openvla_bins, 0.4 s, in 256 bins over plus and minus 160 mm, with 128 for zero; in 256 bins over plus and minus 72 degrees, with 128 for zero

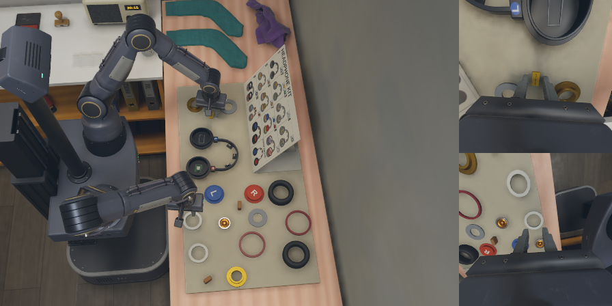R -138 196 1647, -1 45 89, -100 -7 2, 28. L -69 -156 1954, -1 45 89, -99 -16 7, 29. Base. Camera 1706, 1 -45 -90

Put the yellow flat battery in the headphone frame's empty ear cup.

128 128 128 128 128 128 64 128 128 128 128 128 128 23 128 128 128
